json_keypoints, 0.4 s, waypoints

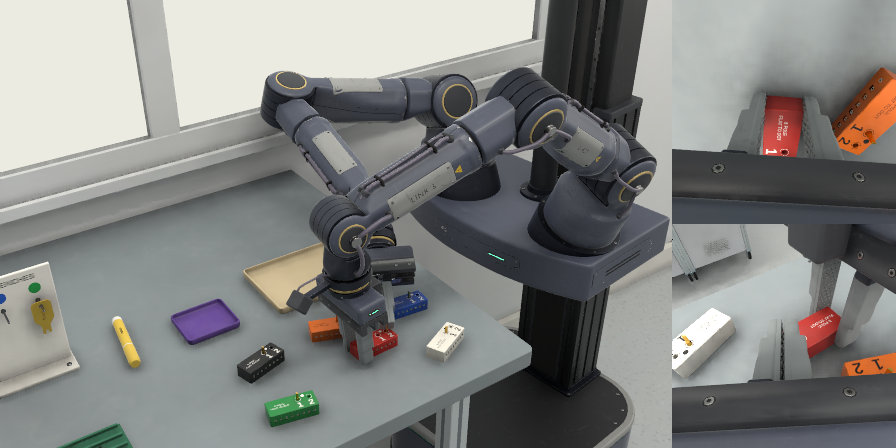R 545 149 40, 53 76 -38, 82 -57 -1, 1. L 603 150 15, -11 1 -99, -9 -100 0, 29. Camera 1216 872 784, -54 -67 -50, -77 64 -3
{"right": {"points": [482.0, 57.8, 85.5, 536.8, 155.0, 40.4, 553.9, 143.1, 40.1]}, "left": {"points": [616.6, 148.7, 134.5, 601.2, 125.9, 15.1, 605.5, 174.6, 15.3]}}

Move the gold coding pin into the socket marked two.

{"right": {"points": [482.0, 57.7, 87.0, 528.2, 161.0, 41.9, 562.4, 136.9, 41.3]}, "left": {"points": [615.8, 148.8, 133.4, 602.2, 140.3, 14.1, 603.9, 160.3, 14.1]}}
